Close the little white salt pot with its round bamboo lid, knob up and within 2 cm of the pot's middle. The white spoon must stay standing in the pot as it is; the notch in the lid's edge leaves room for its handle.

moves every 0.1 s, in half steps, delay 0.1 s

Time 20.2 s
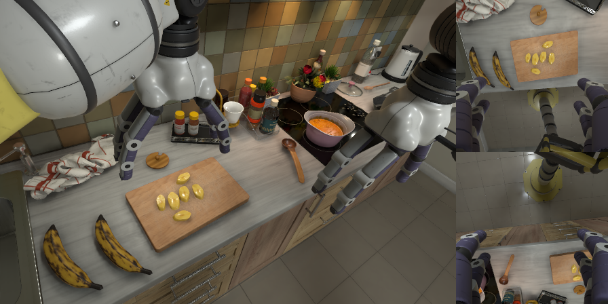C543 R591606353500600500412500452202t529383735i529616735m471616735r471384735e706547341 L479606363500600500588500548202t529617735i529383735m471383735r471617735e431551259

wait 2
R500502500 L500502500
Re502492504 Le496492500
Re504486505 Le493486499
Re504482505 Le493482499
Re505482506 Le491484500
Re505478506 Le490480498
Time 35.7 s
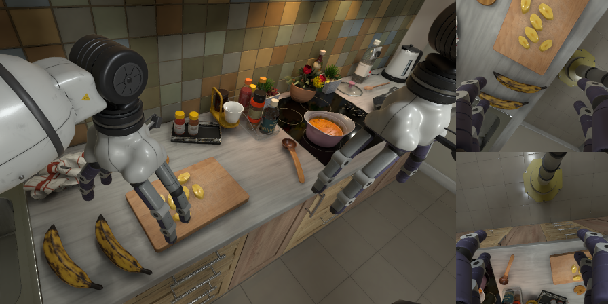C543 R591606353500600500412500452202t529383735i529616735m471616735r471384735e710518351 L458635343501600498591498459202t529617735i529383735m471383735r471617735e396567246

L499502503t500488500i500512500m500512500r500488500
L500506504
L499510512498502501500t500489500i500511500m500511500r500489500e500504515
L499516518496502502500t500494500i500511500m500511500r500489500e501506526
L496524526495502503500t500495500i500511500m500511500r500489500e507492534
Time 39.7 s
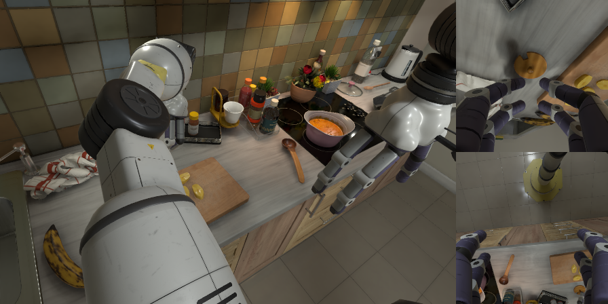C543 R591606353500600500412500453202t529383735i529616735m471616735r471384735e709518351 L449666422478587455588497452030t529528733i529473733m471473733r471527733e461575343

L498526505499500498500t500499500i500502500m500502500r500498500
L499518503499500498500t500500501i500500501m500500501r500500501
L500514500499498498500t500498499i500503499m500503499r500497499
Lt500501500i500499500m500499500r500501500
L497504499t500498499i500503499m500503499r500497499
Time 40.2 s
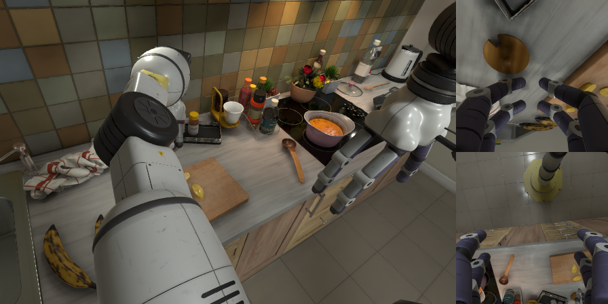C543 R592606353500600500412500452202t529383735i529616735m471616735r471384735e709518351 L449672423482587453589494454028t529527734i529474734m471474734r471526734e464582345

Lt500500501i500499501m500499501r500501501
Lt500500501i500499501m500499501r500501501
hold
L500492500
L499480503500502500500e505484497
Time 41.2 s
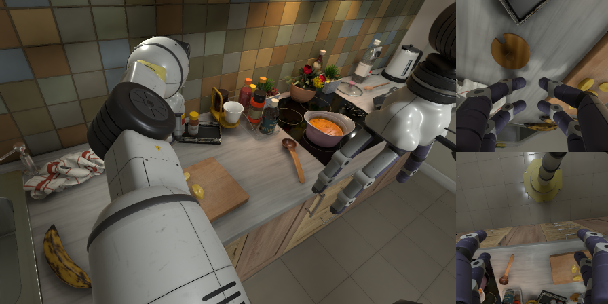C543 R592606353500600500412500453202t529383735i529616735m471616735r471384735e710518351 L447666428482590461586495449028t529527735i529474735m471474735r471526735e462576343

L478506557526516486500
L482514546522514490500
L486526533517510494500
L493532519512506497500
L497528508508504498500
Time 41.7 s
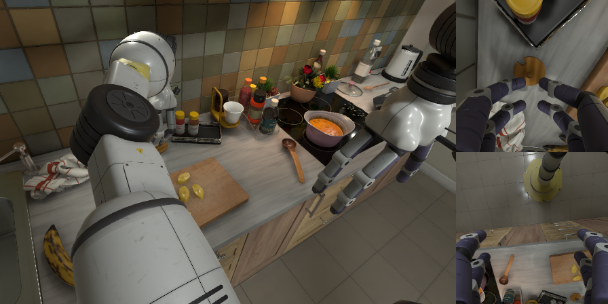C543 R592606353500600500412500453202t529383735i529616735m471616735r471384735e710518351 L443669441488597480578497437028t529527735i529474735m471474735r471526735e456577340

L501522502
L502518499503502503500
hold
L500504500
hold
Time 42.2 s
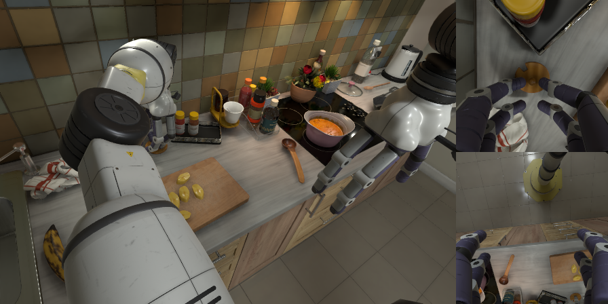C543 R591606353500600500412500453202t529383735i529616735m471616735r471384735e710518351 L443674442487598484576500436028t529527735i529474735m471474735r471526735e453578338

hold
Lt500495500i500505500m500505500r500495500
hold
Lt500495500i500505500m500505500r500495500
Lt500495500i500505500m500505500r500495500
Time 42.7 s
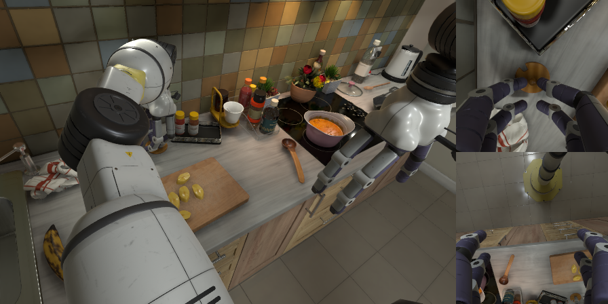C543 R591606353500600500412500452202t529383735i529616735m471616735r471384735e709518351 L442674442487598484576500436019t529522735i529478735m471478735r471522735e453577338

Lt500495500i500505500m500505500r500495500
Lt500495500i500505500m500505500r500495500
Lt500499500i500501500m500505500r500495500
Lm500505500r500495500
Lt500500499i500500499m500505500r500495500
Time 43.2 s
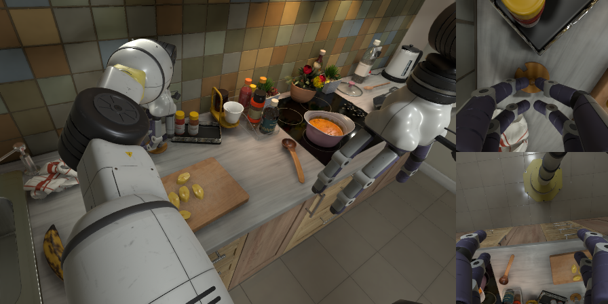C543 R591606353500600500412500452202t529383735i529616735m471616735r471384735e709518351 L442674442487598484576500436012t529518735i529481735m471484735r471516735e453577338

Lm500505500r500495500
Lt500497499i500504499m500502499r500498499
Lt500494498i500508497m500505497r500495497
Lt500492497i500512496m500508495r500492495
Lt500492497i500512496m500509496r500491496
L500500500500498500500
L501500497500494500500
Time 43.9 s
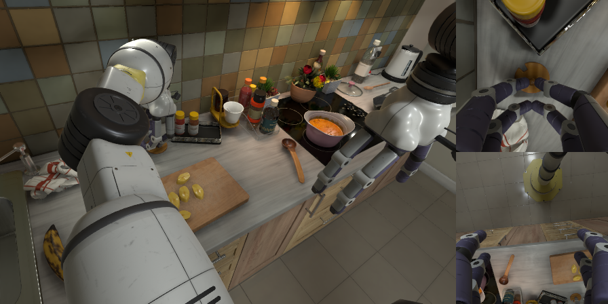C543 R591606353500600500412500452202t529383735i529616735m471616735r471384735e709518351 L442674442487598484577500436010t529517734i529482734m471489733r471511733e453578338

L503498497500488500500
L506496493500478500500
L508494490500470500500
L511496486500464500500
L511496486499462498500
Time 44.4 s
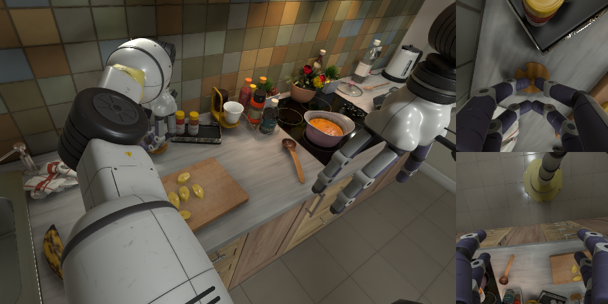C543 R591606353500600500412500453202t529383735i529616735m471616735r471384735e709518351 L444674440490598482587500450010t529517734i529482735m471489733r471511733e453577338

L512496488499460498500
L512498488499460498500e497496497
L512500488500460500500e494494496
L512498488500460500500e490494493
L513498490500462500500e490496493
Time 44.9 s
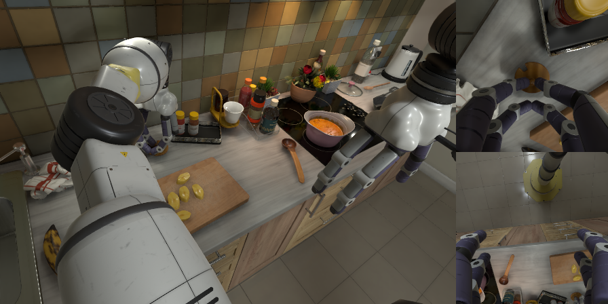C543 R592606353500600500412500453202t529383735i529616735m471616735r471384735e710518351 L447673437497598480599500485010t529517734i529482735m471489733r471511733e451576337

L514500491499462498500e491496491
L512500492499460498500
L512498492499460498500
L511500491499462498500
L512500492502462499500
